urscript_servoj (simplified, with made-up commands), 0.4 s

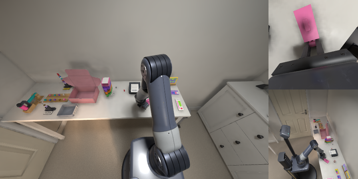R joints -17 48 107 -37 22 96, 451 70 16, 18 -18 -97, -71 -71 -1, 21. Torso joints 529. Base. Head 0 49. Camera 19 154 752, 66 0 -75, 0 -100 0
servoj([-0.3007, 0.8371, 1.8655, -0.6380, 0.3815, 1.6779])
rq_move(206)
set_torso([0.529])
set_base([0.000, 0.000, 0.0000])
set_head([0.0010, 0.8490])

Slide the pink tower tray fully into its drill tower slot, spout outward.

servoj([-0.3025, 0.8185, 1.8672, -0.6140, 0.3958, 1.6536])
rq_move(255)
set_base([0.000, 0.000, 0.0001])
set_head([0.0040, 0.8498])
